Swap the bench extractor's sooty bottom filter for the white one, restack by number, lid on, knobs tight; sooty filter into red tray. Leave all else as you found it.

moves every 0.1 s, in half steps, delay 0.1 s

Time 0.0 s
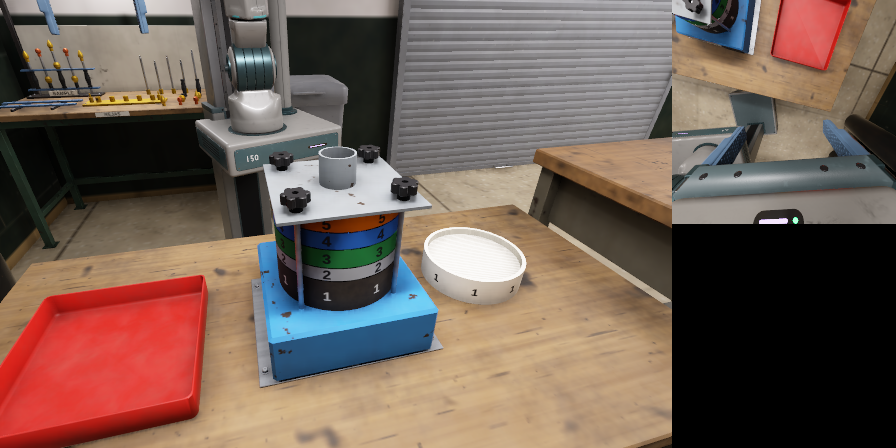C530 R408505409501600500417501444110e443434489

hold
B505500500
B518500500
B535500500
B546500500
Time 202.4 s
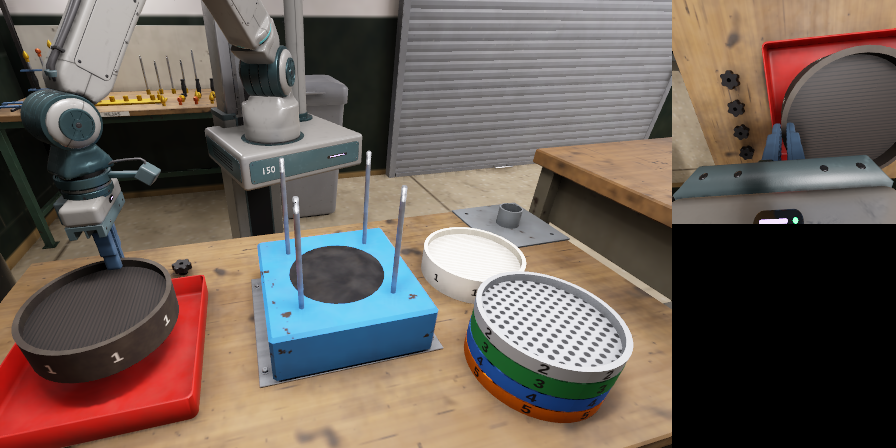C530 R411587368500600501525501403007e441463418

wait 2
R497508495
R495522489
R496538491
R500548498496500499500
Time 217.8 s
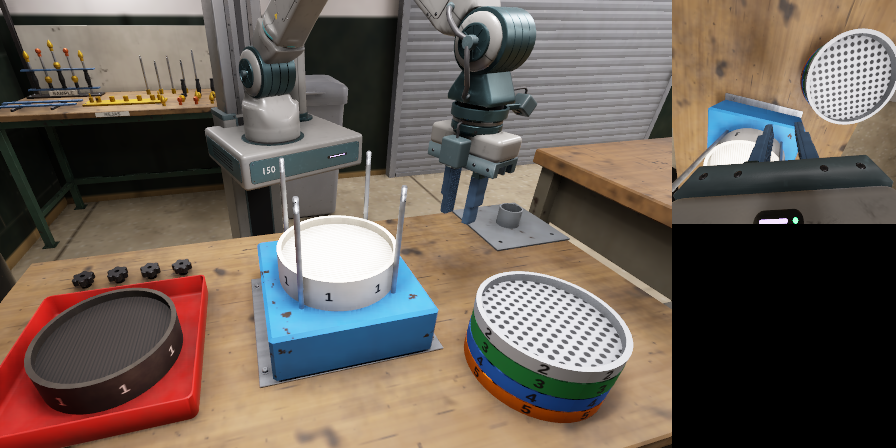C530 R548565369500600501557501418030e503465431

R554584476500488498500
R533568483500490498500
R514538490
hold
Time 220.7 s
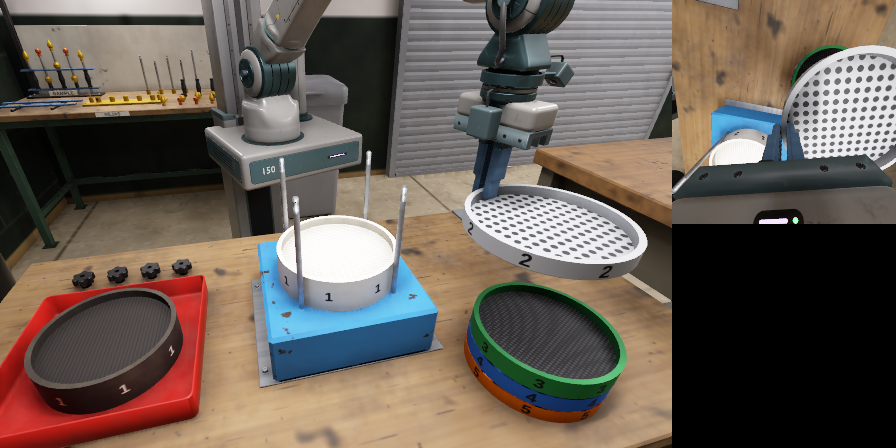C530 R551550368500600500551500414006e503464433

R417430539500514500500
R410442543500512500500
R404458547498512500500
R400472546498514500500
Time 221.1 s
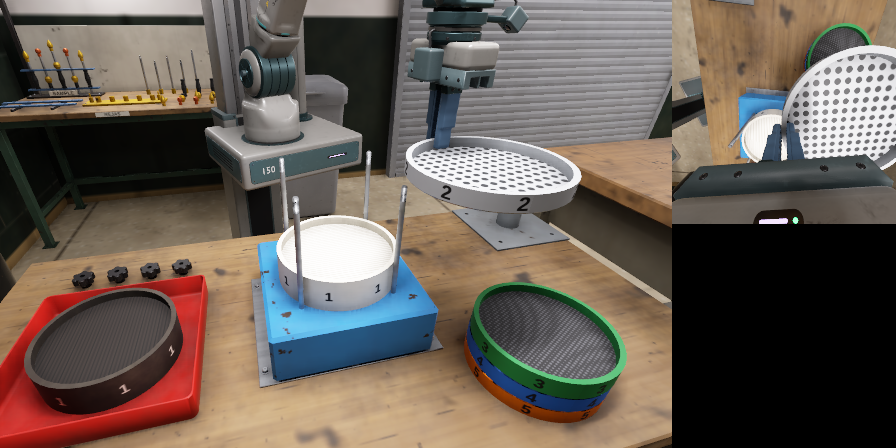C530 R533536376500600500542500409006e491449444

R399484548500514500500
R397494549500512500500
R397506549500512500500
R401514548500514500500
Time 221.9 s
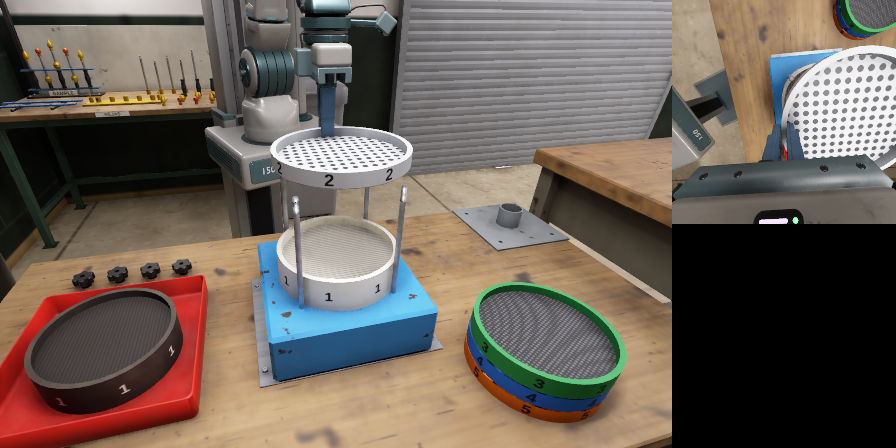C530 R495540394500600501526501403006e469436464

R500498500
hold
hold
R501508498498500499500
R503516497
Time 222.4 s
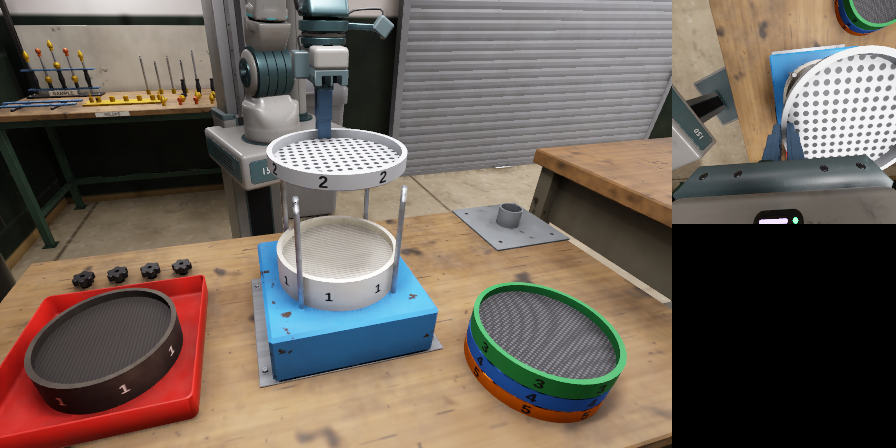C530 R495540395499600501525501403006e469436464

R504520499
R502522500
R500524500
R498530500
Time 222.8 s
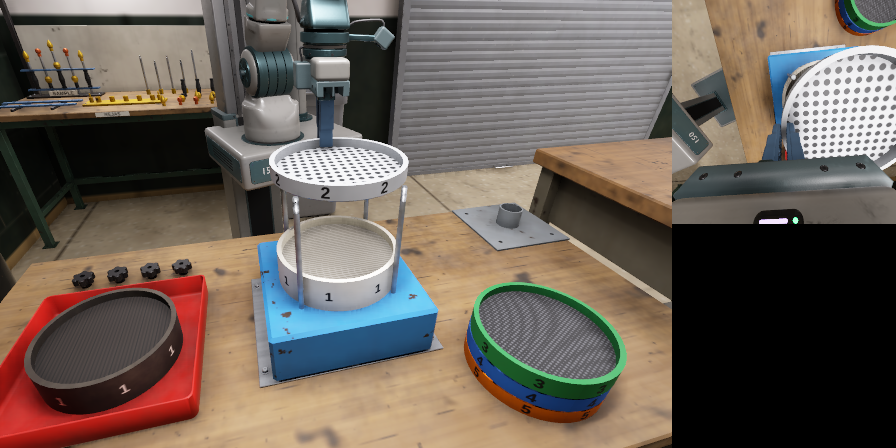C530 R495544394500600500525500403006e470436462

R500544500
R500558500
R500572500e531520461
R500582500
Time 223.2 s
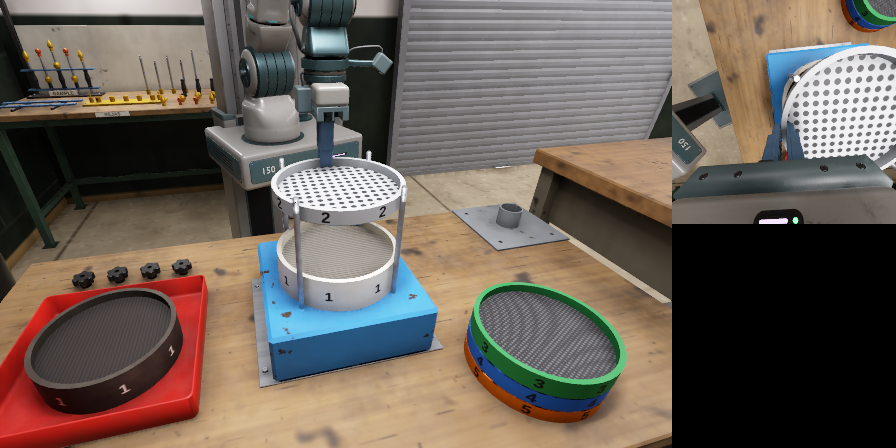C530 R495554394500600500525500403006e473438457

R500584500
R498576500
R498550500
R500526500
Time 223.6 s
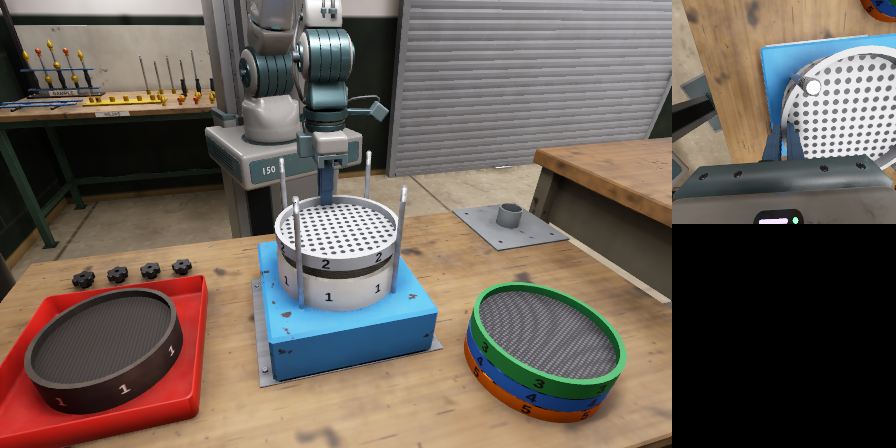C530 R495572394500600500525500403006e480444447

hold
hold
R500500500
hold
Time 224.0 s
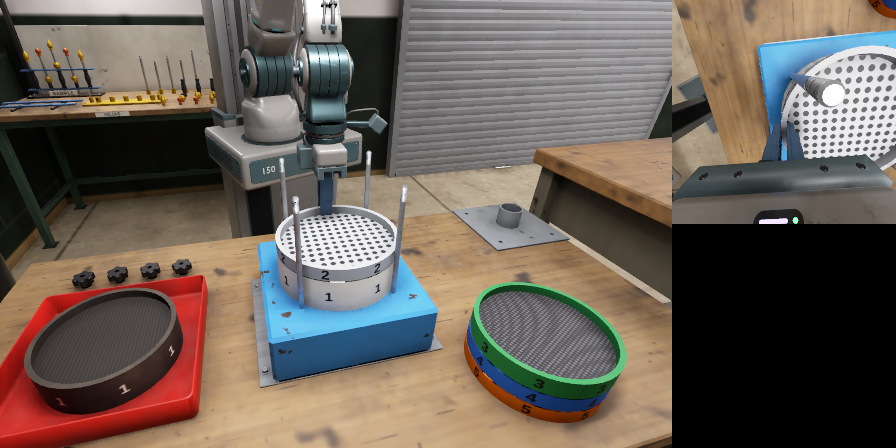C530 R495575394500600500525500403006e481445445

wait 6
R500498500498500500523
R500500500500500500500
hold
hold
hold
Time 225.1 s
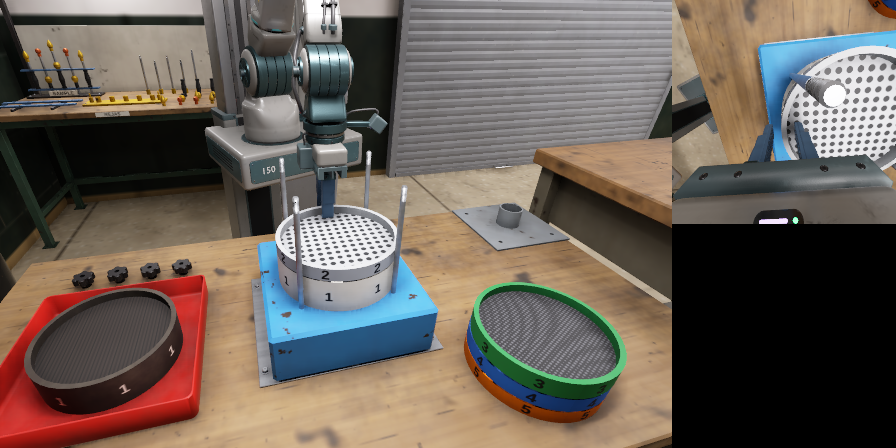C530 R495575394500600500525500403029e481445445

R500488500
R500468500
R504434499500496500500
R510400498502490500500
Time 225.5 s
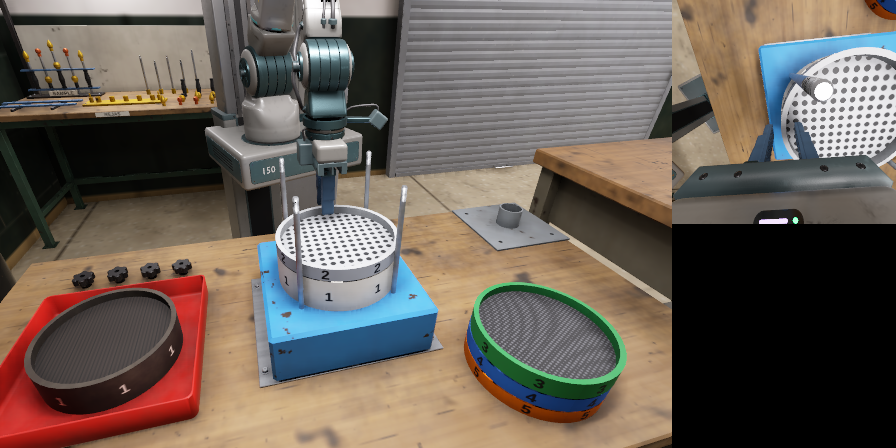C530 R495572394500600500525500403029e480444447

R522384490502488500500
R540386480500486500500
R568412466500486500500
R594446454500486500500
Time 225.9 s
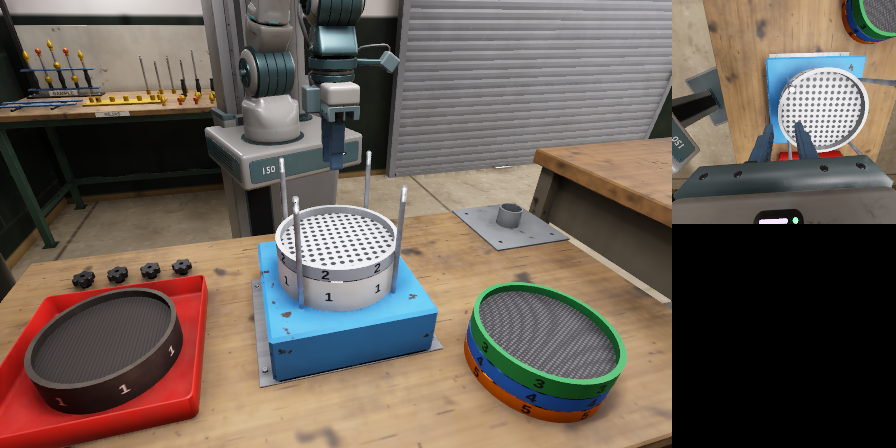C530 R500549392500600500533500406029e474438458

R608488446500486502500
R612520447500486500500
R607546448500486500500
R601562452500486500500
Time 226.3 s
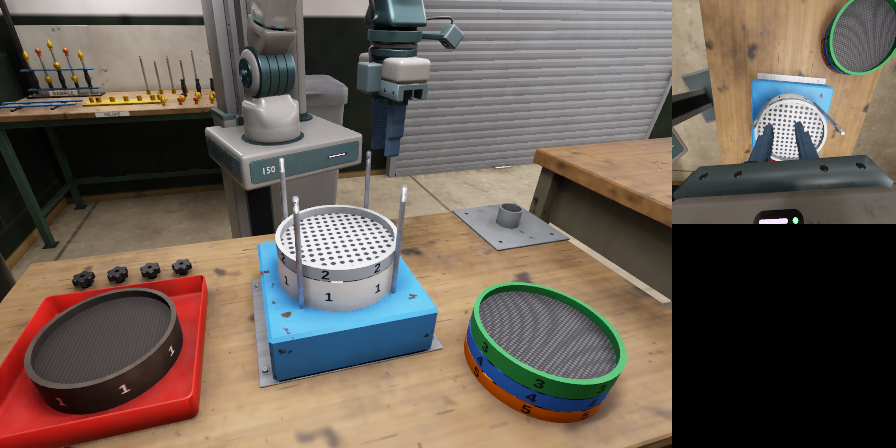C530 R521543382500600500543500410029e483444449

R596574453500486498500
R590582457500486498500e570576443
R582590459500486498500
R580598464498486499500
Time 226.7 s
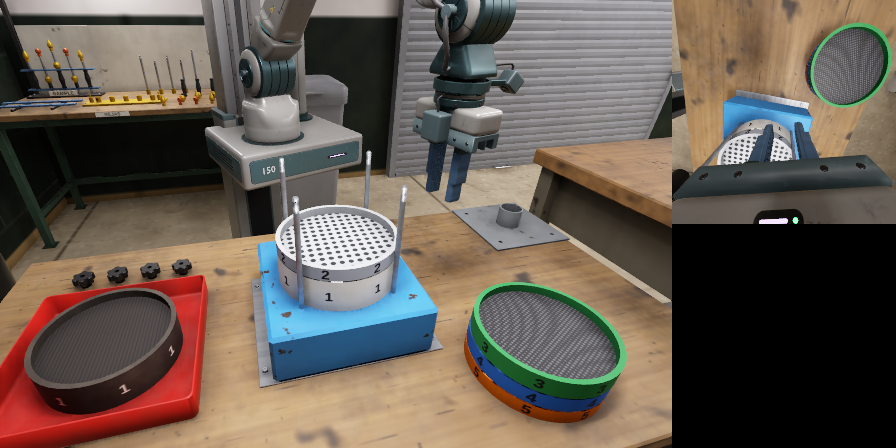C530 R542558372500600501552501414029e498459436

R570604466498486499500
R559608471500486500500
R542598479500488500500
R522578488498492499500
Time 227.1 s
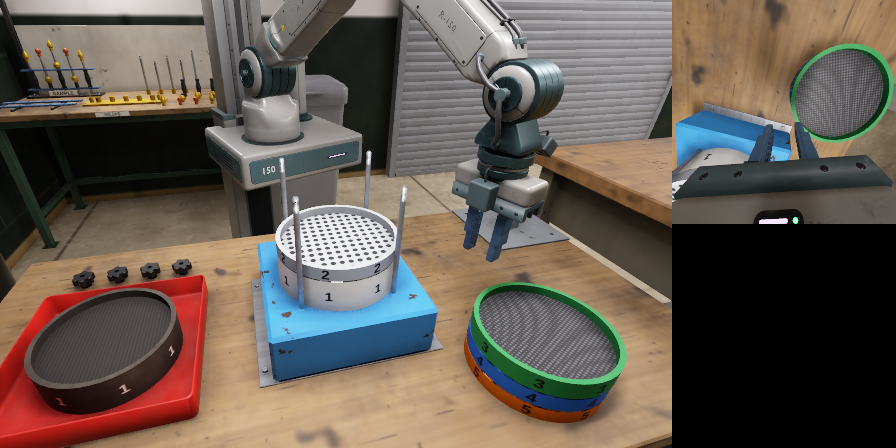C530 R556576366500600500559501420029e510478425

R507546496498496499500
R502518500500498498500
hold
hold
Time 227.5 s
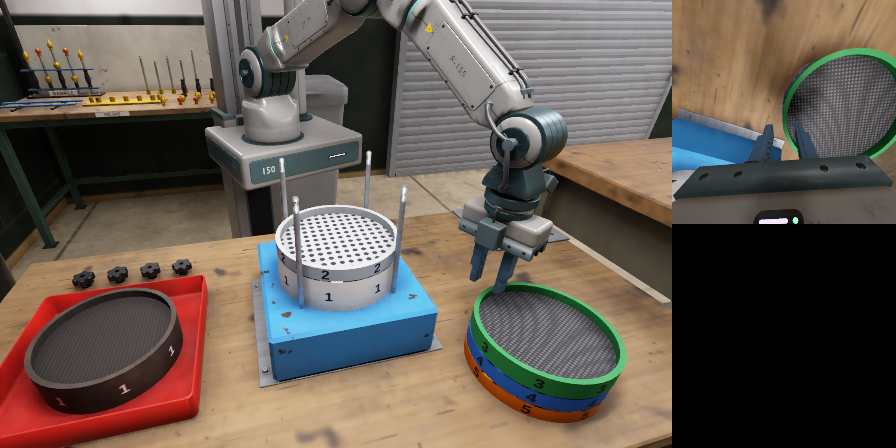C530 R560590363500600500564500423029e513486422

hold
R500504500
R500520500
R500534498
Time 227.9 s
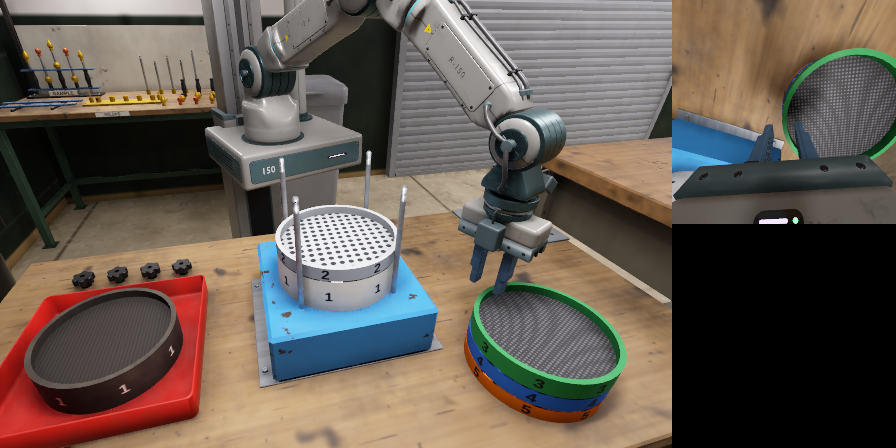C530 R560591363500600500564500423029e513486422

R500530498
R500516500
hold
R502502500
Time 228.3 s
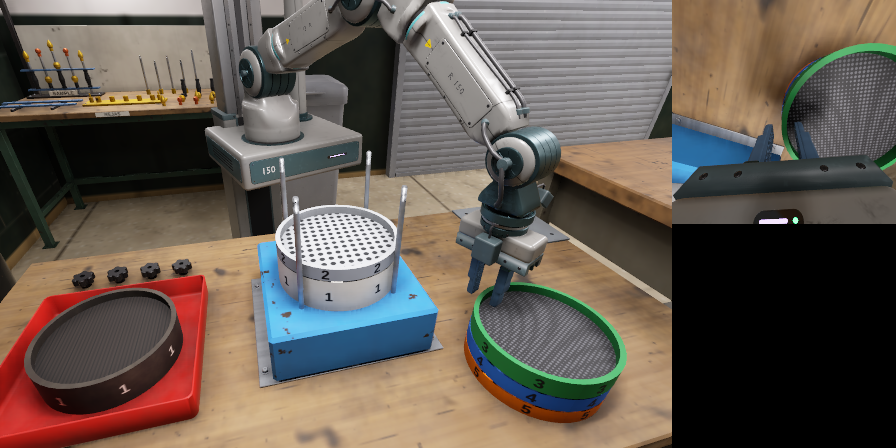C530 R560596363500600500564500423029e514490420

R500500500500500500470
R500500500
hold
hold
